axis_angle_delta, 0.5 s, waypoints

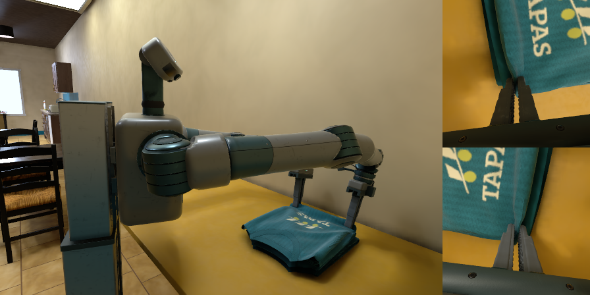R 745 -131 865, -23 -2 -97, 91 36 -22, 8. L 664 75 865, -17 -15 -97, -91 -35 22, 8. Base. Camera 7 -746 1293, 33 93 -18, 94 -33 3

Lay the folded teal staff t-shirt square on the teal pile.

right position: 0.6 0.2 -0.4; rotation: 0.42 -0.91 0.01 0.5; gripper: 0.7
left position: 0.4 0.2 -0.4; rotation: 0.48 -0.88 0.02 0.4; gripper: 0.6
base: 0.0 0.0 0.0
